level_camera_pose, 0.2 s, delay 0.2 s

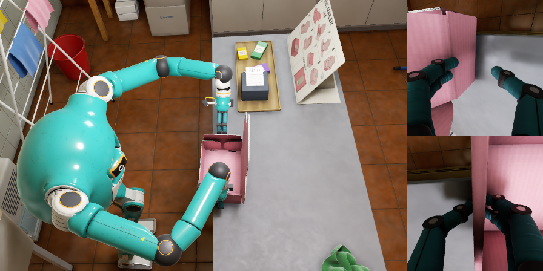R -32 1355 582, -1 100 1, 3 -1 100, 4, tips 0 -7 144, 12 14 146, -12 13 146. L -17 1305 870, -5 82 -58, 7 58 81, 54, tips 0 33 145, 12 -33 146, -12 -42 145. Base. Camera 1386, -6 84 54, 100 7 0
R492839395499600501503499600004t500500500i500500500m500500500 L496826468495582442507558581054t500500500i500500500m500500500 B500500500

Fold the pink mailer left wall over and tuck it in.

R492839395500600501503499600000t500519489i500485494m500485493 L496821464496588453507547588054t500501500i500499500m500502501
